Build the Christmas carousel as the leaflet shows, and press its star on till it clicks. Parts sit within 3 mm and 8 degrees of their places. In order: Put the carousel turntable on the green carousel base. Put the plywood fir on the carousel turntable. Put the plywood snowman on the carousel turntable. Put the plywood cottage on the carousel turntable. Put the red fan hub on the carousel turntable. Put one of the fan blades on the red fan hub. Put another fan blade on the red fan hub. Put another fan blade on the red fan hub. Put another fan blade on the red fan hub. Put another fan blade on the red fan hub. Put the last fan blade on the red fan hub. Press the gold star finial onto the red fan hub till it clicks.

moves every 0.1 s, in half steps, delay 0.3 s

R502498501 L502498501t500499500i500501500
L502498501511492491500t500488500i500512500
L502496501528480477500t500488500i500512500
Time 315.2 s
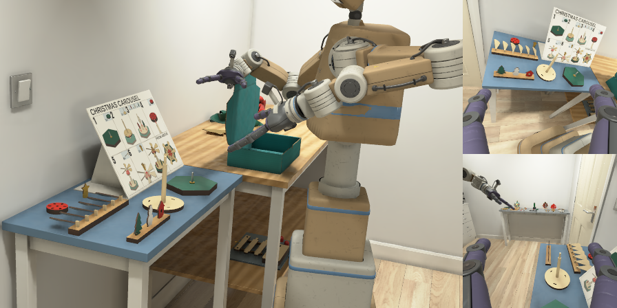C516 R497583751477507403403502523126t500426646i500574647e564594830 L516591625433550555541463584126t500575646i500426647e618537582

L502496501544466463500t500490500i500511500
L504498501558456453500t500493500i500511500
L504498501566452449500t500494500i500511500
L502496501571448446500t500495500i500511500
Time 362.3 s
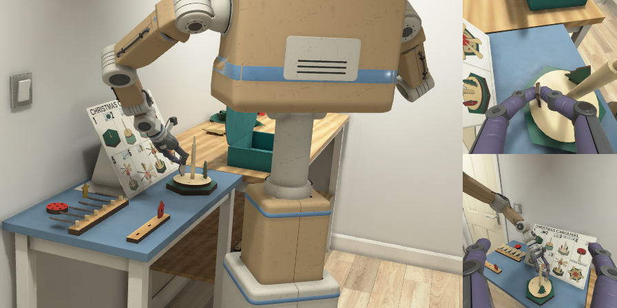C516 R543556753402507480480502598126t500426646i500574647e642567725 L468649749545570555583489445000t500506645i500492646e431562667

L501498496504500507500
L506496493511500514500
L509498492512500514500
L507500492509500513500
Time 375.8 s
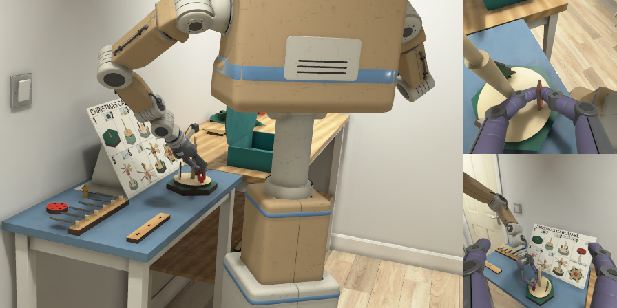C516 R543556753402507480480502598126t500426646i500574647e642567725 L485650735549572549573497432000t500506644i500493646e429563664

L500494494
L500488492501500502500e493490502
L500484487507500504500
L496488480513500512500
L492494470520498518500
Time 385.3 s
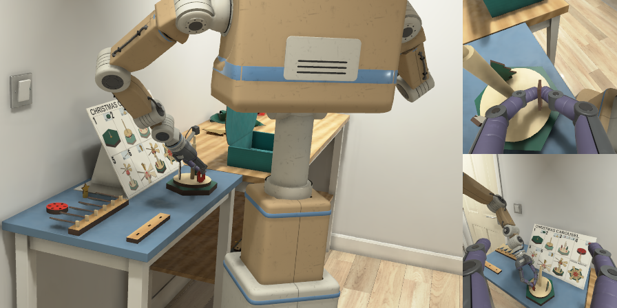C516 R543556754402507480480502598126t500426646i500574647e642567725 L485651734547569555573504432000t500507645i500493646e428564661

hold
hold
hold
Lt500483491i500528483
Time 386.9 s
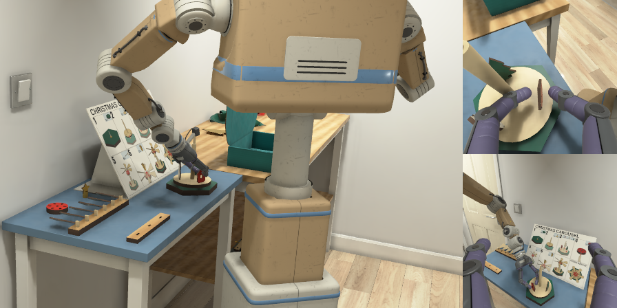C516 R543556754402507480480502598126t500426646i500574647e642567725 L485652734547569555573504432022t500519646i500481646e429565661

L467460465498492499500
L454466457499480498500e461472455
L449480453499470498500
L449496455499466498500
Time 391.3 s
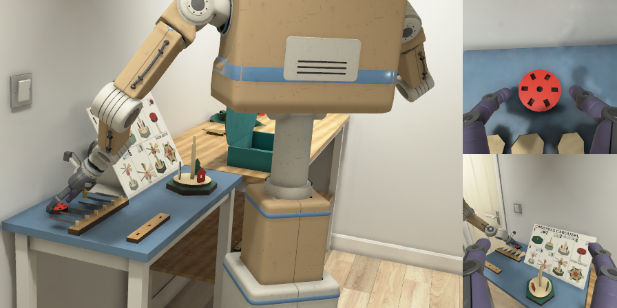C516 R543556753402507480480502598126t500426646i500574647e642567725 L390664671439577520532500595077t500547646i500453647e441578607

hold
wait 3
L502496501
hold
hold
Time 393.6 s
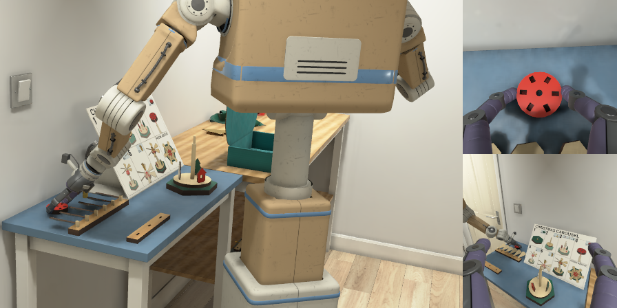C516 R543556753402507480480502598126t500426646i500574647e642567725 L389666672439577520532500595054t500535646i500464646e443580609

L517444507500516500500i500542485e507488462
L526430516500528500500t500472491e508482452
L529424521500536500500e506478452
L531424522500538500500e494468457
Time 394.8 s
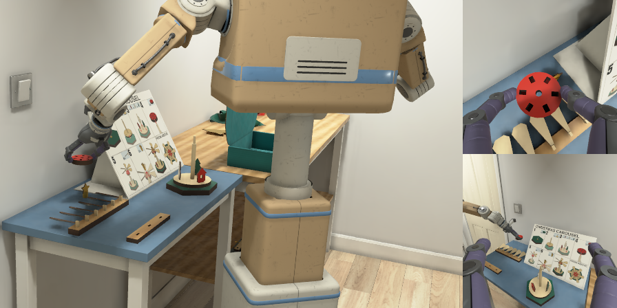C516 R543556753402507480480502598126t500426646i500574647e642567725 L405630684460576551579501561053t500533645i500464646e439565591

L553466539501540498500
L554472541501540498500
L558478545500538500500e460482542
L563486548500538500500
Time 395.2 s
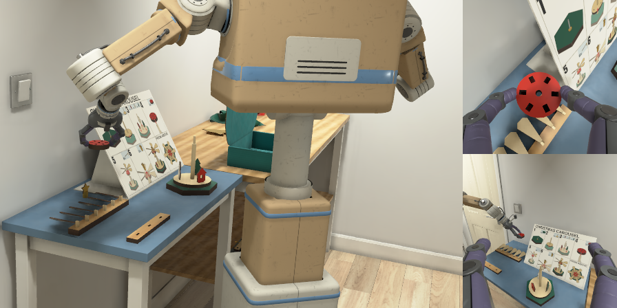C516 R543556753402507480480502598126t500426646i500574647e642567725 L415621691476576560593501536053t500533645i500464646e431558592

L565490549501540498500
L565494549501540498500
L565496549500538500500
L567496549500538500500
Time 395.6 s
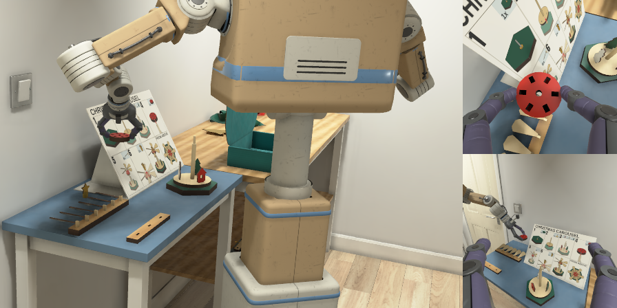C516 R543556754402507480480502598126t500426646i500574647e642567725 L428618702495577564600501508053t500533645i500464646e423555600

L567496549501540498500
L566498551501540498500
L566496551500538500500
L568496552500538500500
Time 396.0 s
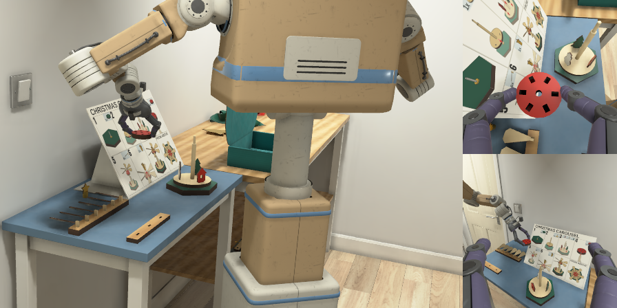C516 R543556753402507480480502598126t500426646i500574647e642567725 L443617713513577563598501479053t500533645i500464646e421559613

L566496551500538500500
L561496548500536500500
L554496541500532500500
L543496532500524500500e508498563
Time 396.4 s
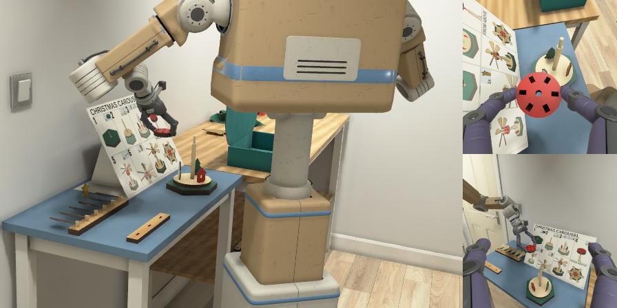C516 R543556754402507480480502598126t500426646i500574647e642567725 L457618724531577556588500452053t500533645i500464646e423566630

L524496518500514500500
L509496505
hold
hold
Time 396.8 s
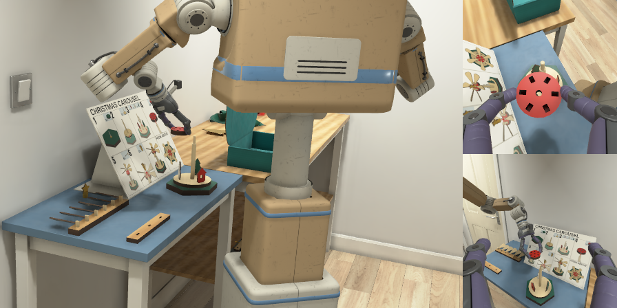C516 R543556754402507480480502598126t500426646i500574647e642567725 L468618733542577549576501434053t500533645i500464646e426568646

L501498498
L507500504
L518502516
L530504526
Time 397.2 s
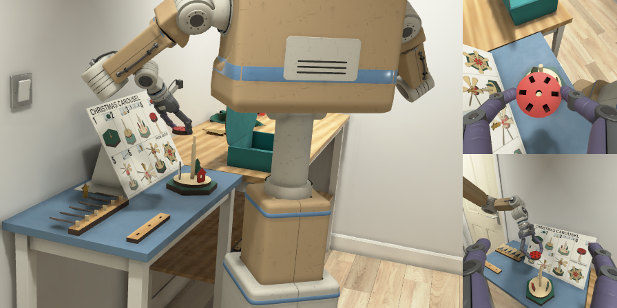C516 R543556753402507480480502598126t500426646i500574647e642568725 L469617733542577548575500433053t500533645i500464646e426568647

L536504532500498500500
L534506531
L528504525
L521502515
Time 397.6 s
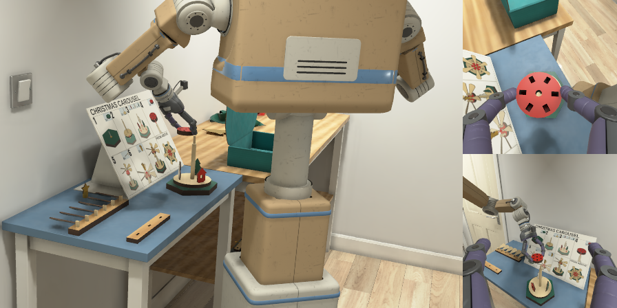C516 R543556754402507480480502598126t500426646i500574647e642567725 L473619737542577548575500434053t500533645i500464646e428569651

L509500505
L501500498
L499502498
L499504498
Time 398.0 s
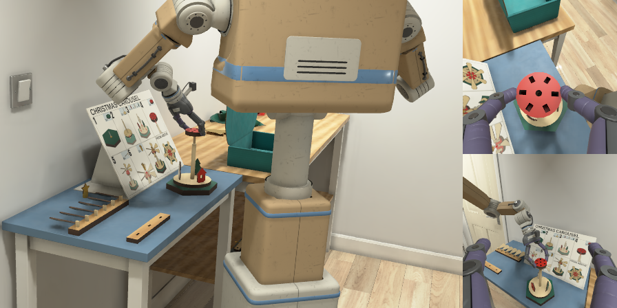C516 R543556754402507480480502598126t500426646i500574647e642568725 L478620742542577548575500434053t500533645i500464646e433571657

L501504498
L501504496
L501504496
hold
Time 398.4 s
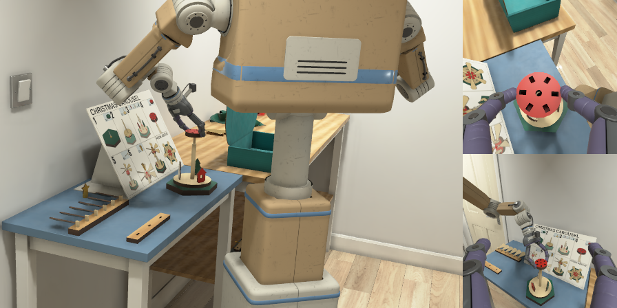C516 R543556754402507480480502598126t500426646i500574647e642568725 L478621742542577548575500434053t500533645i500464646e433572657

L501500498
hold
hold
hold
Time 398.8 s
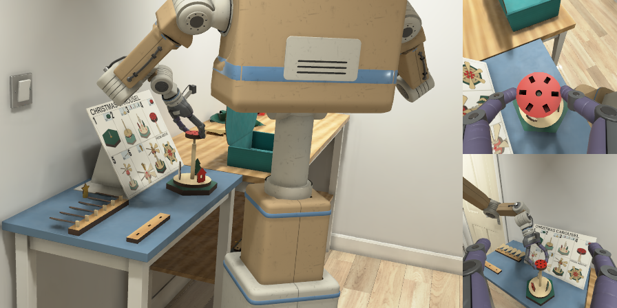C516 R543556754402507480480502598126t500426646i500574647e642568725 L478622742542577548575500434053t500533645i500464646e433572657

L501504498
L501512498
L501516496
L499518496
L501514498
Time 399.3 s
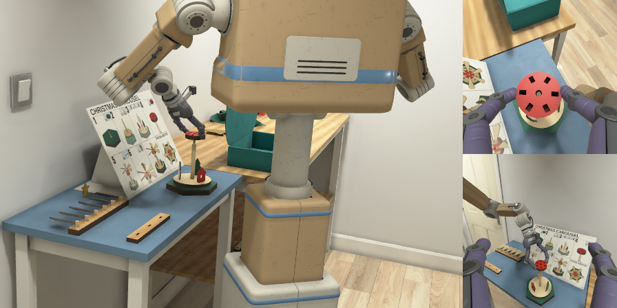C516 R543556754402507480480502598126t500426646i500574647e642568725 L478624742542577548575500434053t500533645i500464646e434572657

L501508498
hold
hold
hold
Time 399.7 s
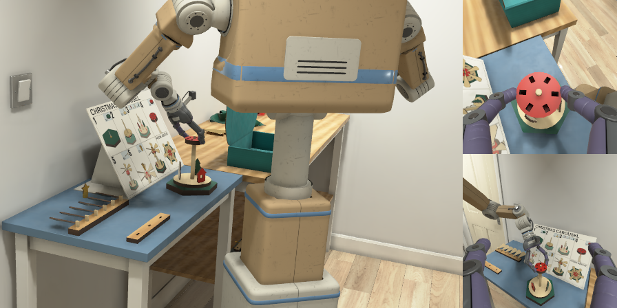C516 R543556754402507480480502598126t500426646i500574647e642568725 L478627742542577548575500434053t500533645i500464646e434574656

Lt500485497i500523495
Lt500499500i500501500
Lt500502500i500498500
L501498498t500504500i500497500
Lt500511500i500491500
Lt500512500i500490500
Lt500508500i500494500
Lt500502500i500499500
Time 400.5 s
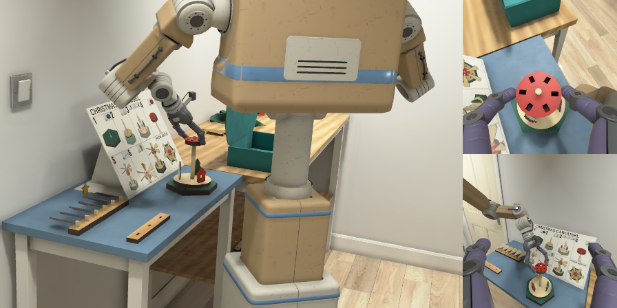C516 R543556754402507480480502598126t500426646i500574647e642568725 L478628742542577548575500434059t500536646i500461646e435574656

hold
hold
L494472492t500488500i500512500
L487444488500502500500
L474422490499508504500t500488500i500512500
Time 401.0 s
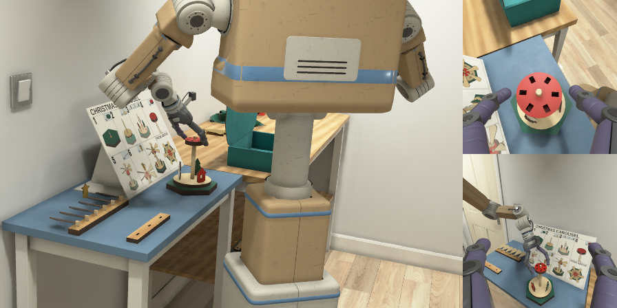C516 R543556754402507480480502598126t500426646i500574647e642568725 L478628742542577548575500434077t500547646i500454647e435574656

L462408495498514508500t500488500i500512500e458438535
L454404494497518511500t500488500i500512500e446412540
L445408488494522513500t500488500i500512500e444396533
L439424467493524515500t500489500i500512500e447398509
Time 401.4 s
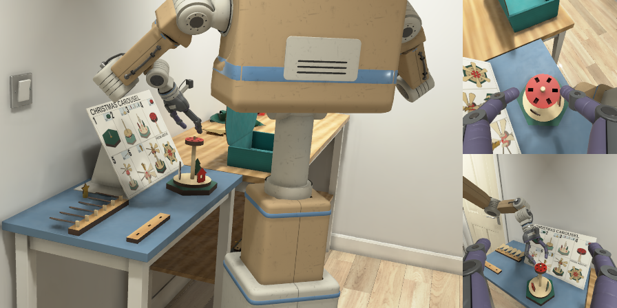C516 R543556753402507480480502598126t500426646i500574647e642568725 L474616741542578547573502432051t500534646i500466647e431570657

L436442443495524515500t500496499i500506498e449408483
L436464422495524515500t500488495i500518493e451418456
L441484411494522513500t500496499i500506498e460434440
L442494407494522513500t500489496i500516494e468440434
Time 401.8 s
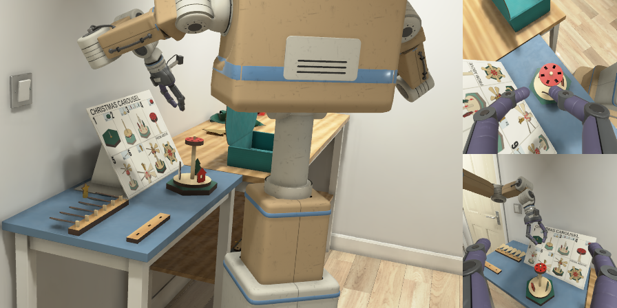C516 R543556754402507480480502598126t500426646i500574647e642567725 L462598736540583538561507421022t500518646i500480647e419550661

L442498407495522511500t500504503i500495504e476450434
L446498410495522511500t500497499i500505499e485462433
L446500409496522513500t500506503i500491504e490472436
L449504407496522513500
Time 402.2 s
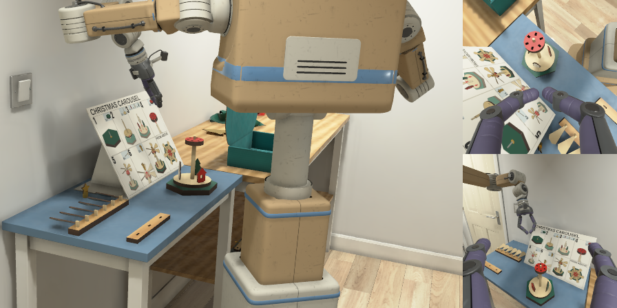C516 R543556753402507480480502598126t500426646i500574647e642568725 L449596718537588529546510412000t500509643i500494642e410535648

L451512408494522513500
L452522408494522513500
L454532409495522515500
L461542413495522515500
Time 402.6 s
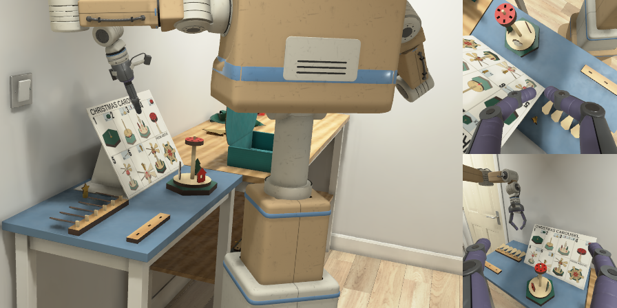C516 R543556753402507480480502598126t500426646i500574647e642568725 L437597698532592521531511406012t500515646i500486646e407528632

L465552416495522515500
L469560422496522513500
L474566427496522513500
L476574428495522515500
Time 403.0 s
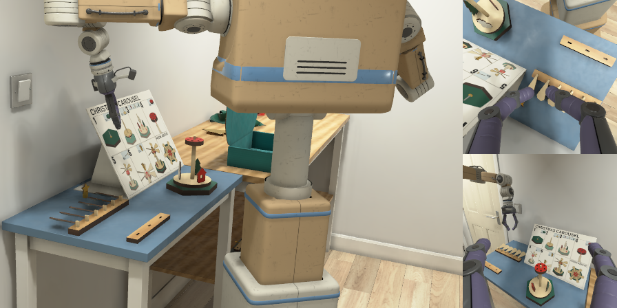C516 R543556753402507480480502598126t500426646i500574647e642568725 L427605679525596514513510401014t500516646i500485646e408524619

L479576431496520513500
L481576432498520514500
L479576431498520514500
L481574432498520514500
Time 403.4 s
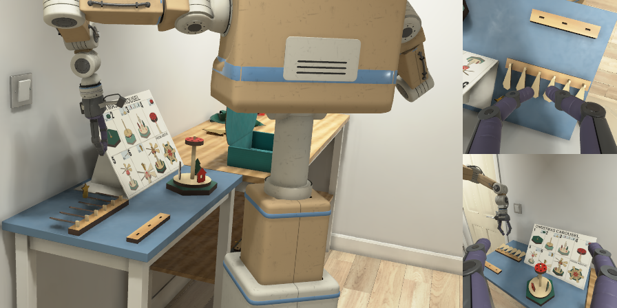C516 R543556753402507480480502598126t500426646i500574647e642568725 L420621663517598507496508400014t500516646i500485646e409522613

L482576434498520514500
L482574434496520513500
L482574436496518513500
L487564454499512510500
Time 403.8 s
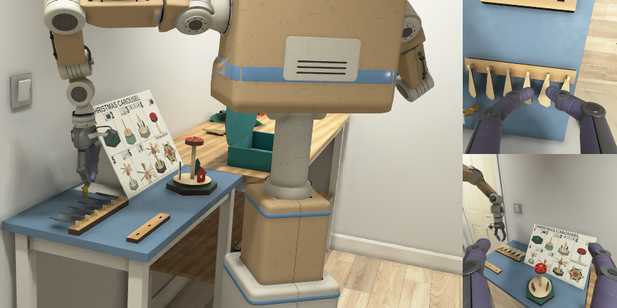C516 R543556753402507480480502598126t500426646i500574647e642567725 L415638649509600503481505402014t500516646i500485646e409524612

L494554473500508508500
L500544487
L501534496
L502518499
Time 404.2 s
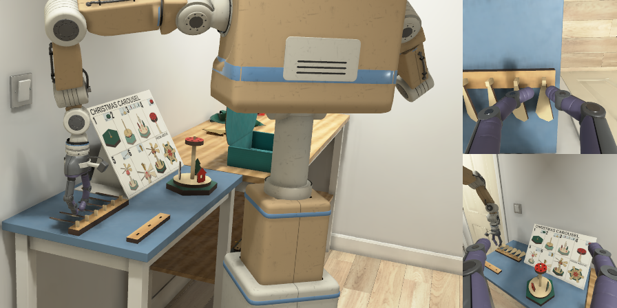C516 R543556753402507480480502598126t500426646i500574647e642567725 L411654637501600500469501405014t500516646i500485646e409531615

hold
hold
hold
hold
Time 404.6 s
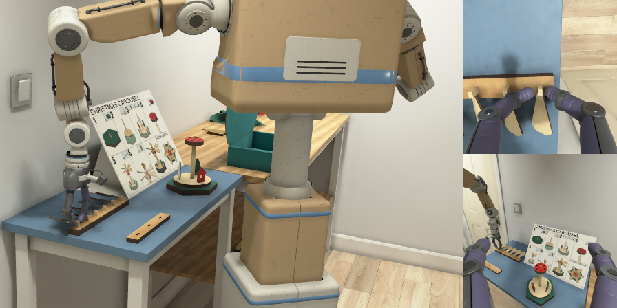C516 R543556753402507480480502598126t500426646i500574647e642567725 L411661636500600500468500405014t500516646i500485646e410537617

hold
Lt500495500i500504500
hold
Lt500495500i500504500
Lt500495500i500504500
Lt500495500i500504500
Lt500501500i500502500
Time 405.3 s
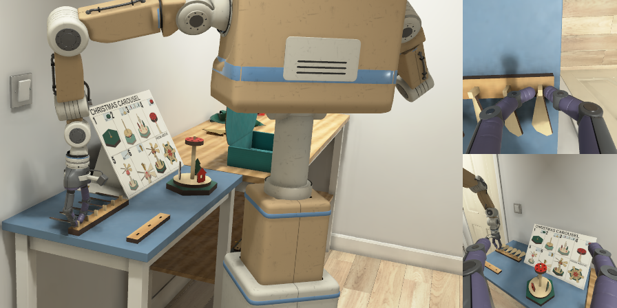C516 R543556753402507480480502598126t500426646i500574647e642567725 L411661636500600500468500405008t500512646i500487646e410537617

Lt500491495i500514493
Lt500481489i500527484
Lt500474484i500535477
Lt500477487i500531481
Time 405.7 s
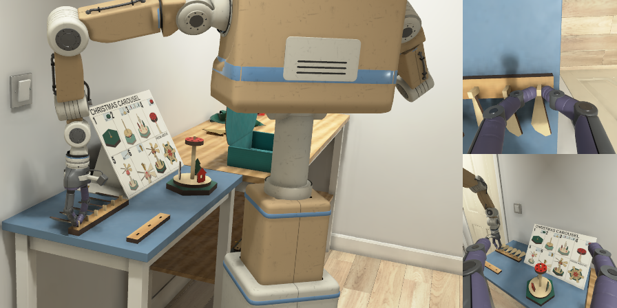C516 R543556753402507480480502598126t500426646i500574647e642567725 L411661636500600500468500405004t500510647i500489647e410537617

L502488499t500484492i500523488
L502476499t500489495i500515493
L508464509502504499500
L517452526504512499500
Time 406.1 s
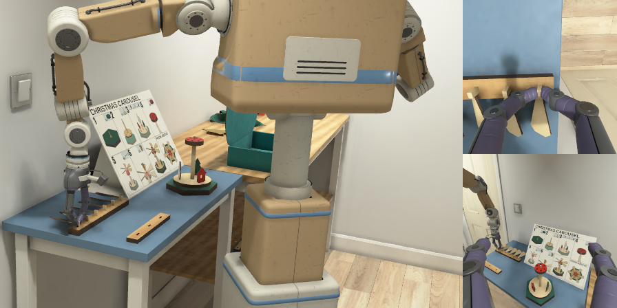C516 R543556753402507480480502598126t500426646i500574647e642567725 L411661636500600500468500405000t500508645i500492645e410537617

L528440544507522498500
L537432557509528497500t500487494i500517491
L541428565509530497500t500485493i500521489
L542426569509530497500t500482491i500525486
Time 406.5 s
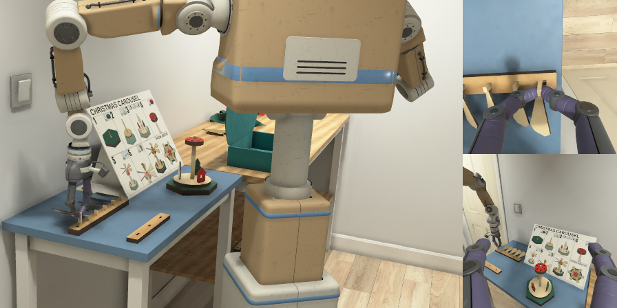C516 R543556753402507480480502598126t500426646i500574647e642567725 L413654639500600502465502407001t500508645i500491646e410532615

L544426570509532497500t500480489i500528484
L542426567509532497500t500478488i500531481
L542428567511530497500t500476486i500534478
L544432568511530497500
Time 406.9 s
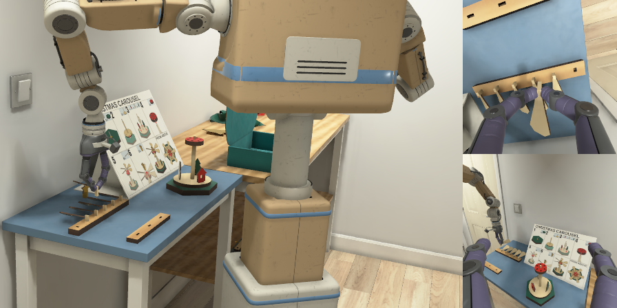C516 R543556753402507480480502598126t500426646i500574647e642568725 L421639653504600508445509417000t500508645i500491646e409526613

L548436575509532497500
L549442580509534497500
L549452580511534497500
L552460583512532495500t500479488i500531481
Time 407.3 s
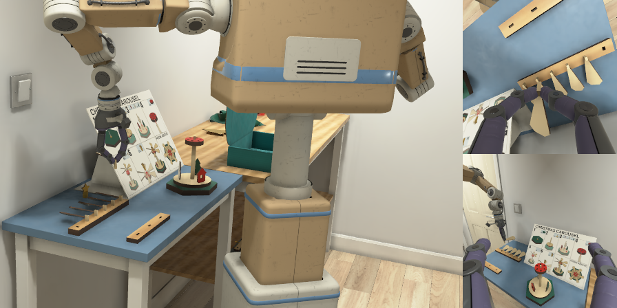C516 R543556753402507480480502598126t500426646i500574647e642568725 L430624668508599515428516433000t500507645i500491646e409524615

L553468587512532495500t500485492i500523487e499528581
L556476590511534497500t500490495i500516492
L556484590511532497500
L556492590509530497500
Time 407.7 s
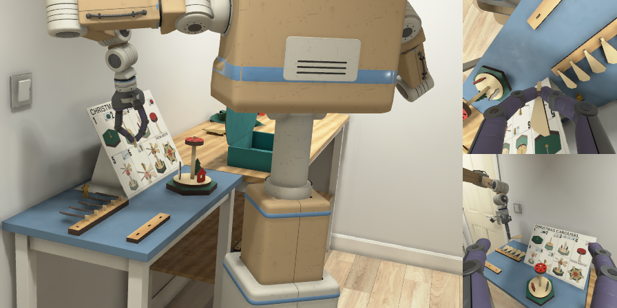C516 R543556754402507480480502598126t500426646i500574647e642568725 L441614686515597520414522454000t500507645i500491646e407530626

L556496592511532497500
L556498590511530497500t500488494i500518491
L555498588511530497500t500485493i500522489
L554496590511530497500t500483491i500525486
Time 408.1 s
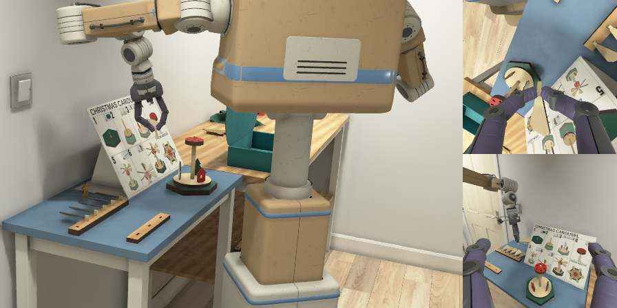C516 R543556754402507480480502598126t500426646i500574647e642568725 L453610706522595522406527478000t500508645i500491646e409537646

L554496590513530498500t500481489i500528483
L554500590513530500500t500478487i500531480
L550512582511530499500t500476486i500534478
L544530570511528499500
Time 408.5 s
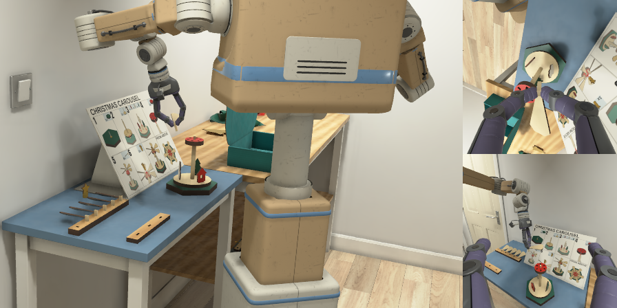C516 R543556754402507480480502598126t500426646i500574647e642568725 L465610726530592523405531502000t500508645i500491646e417541664

L528538546509520498500
L515538521t500477486
L503528503502502499500
L499512498t500479488i500531481
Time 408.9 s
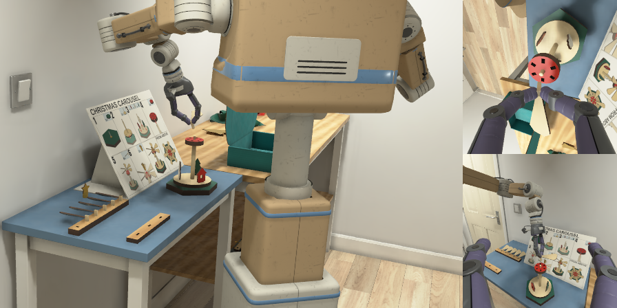C516 R543556754402507480480502598126t500426646i500574647e642568725 L476614744537590522408531526000t500507645i500491645e428543680

L497502497502500501500t500485492i500523487
L499498498t500490496i500516493
hold
L499496496500498500500
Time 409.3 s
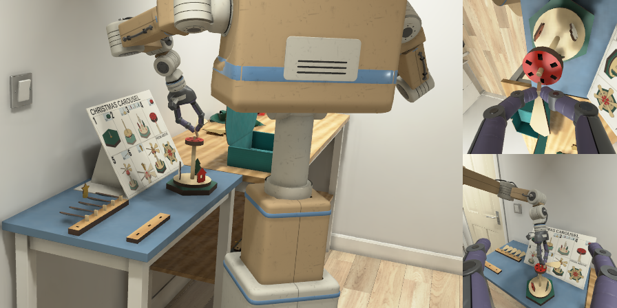C516 R543556754402507480480502598126t500426646i500574647e642568725 L478620747539589522410531531000t500507645i500491645e432546682

L497498495499496498500
L497500497497496495500
L499504498
L499504498
